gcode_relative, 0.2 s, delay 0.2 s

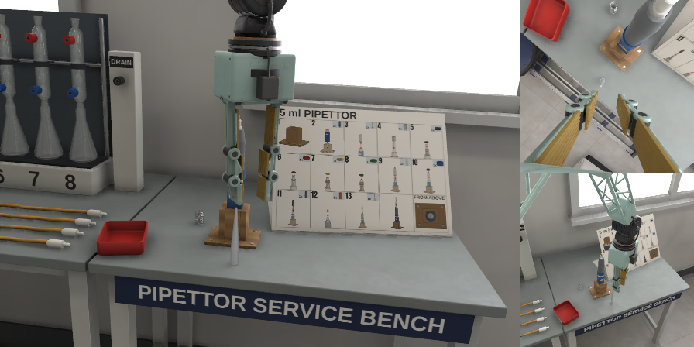R 732 350 160, 1 0 -100, 83 56 1, 42. Base. Camera 834 -449 430, -10 95 -29, 99 12 5

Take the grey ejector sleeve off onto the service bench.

G91 G1 X-17.2 Y41.2 Z11.0 A0.2 B-0.3 C-3.6 S53.9
